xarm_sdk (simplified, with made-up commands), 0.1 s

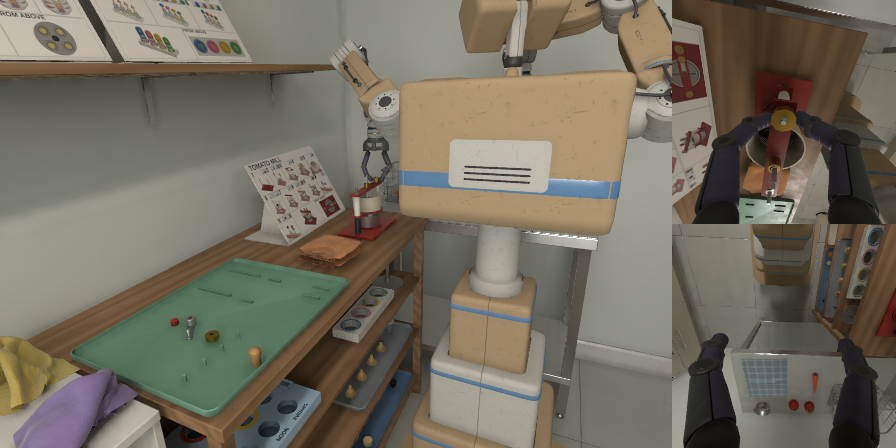R 283 15 329, 0 0 -100, 0 100 0, 126, tips 0 -74 146, 0 74 147. L 386 478 171, 0 0 -100, 20 -98 0, 22, tips 0 19 146, 0 -19 146. Base. Camera -999 -111 518, 83 46 -33, 47 -88 -5
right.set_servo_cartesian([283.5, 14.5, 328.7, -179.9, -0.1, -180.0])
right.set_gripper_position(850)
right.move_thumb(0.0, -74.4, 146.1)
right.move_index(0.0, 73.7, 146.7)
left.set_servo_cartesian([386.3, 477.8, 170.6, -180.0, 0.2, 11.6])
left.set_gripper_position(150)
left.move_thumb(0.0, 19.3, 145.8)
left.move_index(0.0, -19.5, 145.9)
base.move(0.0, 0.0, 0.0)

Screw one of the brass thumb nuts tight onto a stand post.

right.set_servo_cartesian([283.5, 14.5, 329.0, -179.9, -0.1, -180.0])
right.move_index(0.0, 73.6, 146.8)
left.set_servo_cartesian([384.6, 479.0, 170.2, -179.6, 0.3, 2.7])
left.set_gripper_position(51)
left.move_thumb(0.0, -7.7, 132.8)
left.move_index(0.0, 14.2, 128.6)
